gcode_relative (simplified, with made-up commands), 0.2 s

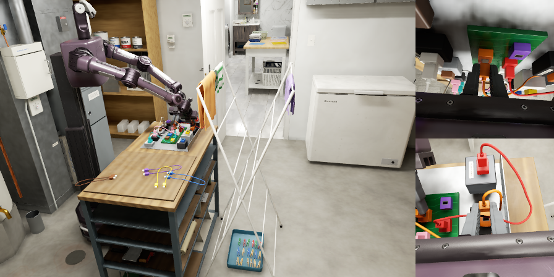R 674 -39 93, 19 65 -73, 96 -27 1, 15. L 549 25 52, -20 -67 -71, 96 -28 0, 15. Base. Camera 728 -1913 848, 2 90 -43, 100 -4 -4

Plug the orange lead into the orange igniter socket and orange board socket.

T1 G91 G1 X0.0 Y0.0 Z0.0 A0.0 B0.0 C0.0 S0.0
T2 G91 G1 X0.0 Y0.0 Z0.0 A0.0 B0.0 C0.0 S0.0
